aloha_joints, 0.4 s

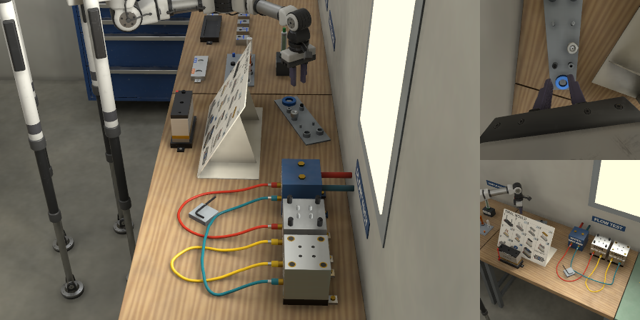R joints 4 94 86 68 89 93 7, 747 -392 128, 2 -2 -100, -98 -20 -2, 30. Torso joints 662. Base. Camera -67 -2181 1230, 25 76 -59, 95 -32 -1
[0.062, 1.634, 1.499, 1.190, 1.555, 1.631, 0.116, 0.27, 0.662, 0.000, 0.000, 0.000]

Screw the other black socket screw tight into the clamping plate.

[0.104, 1.573, 1.548, 1.077, 1.581, 1.590, 0.059, 0.27, 0.662, 0.000, 0.000, 0.000]
